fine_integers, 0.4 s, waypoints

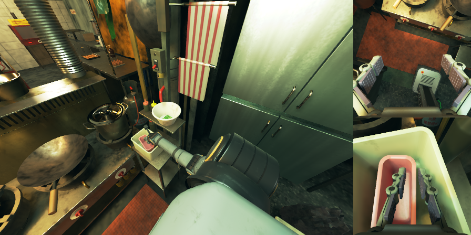R 625 -384 82, 70 -18 -69, -25 -97 0, 24. L 424 345 545, 41 15 -90, 31 -95 -2, 106. Camera 102 -66 823, 44 -59 -68, -80 -60 0
62503,-38367,8246,27810,-3601,11806,2400,42411,34478,54542,-29457,-4661,-6679,10600

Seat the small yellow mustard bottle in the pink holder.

62574,-38817,23375,26893,-5339,11724,2701,42393,34488,54546,-29455,-4663,-6696,10600
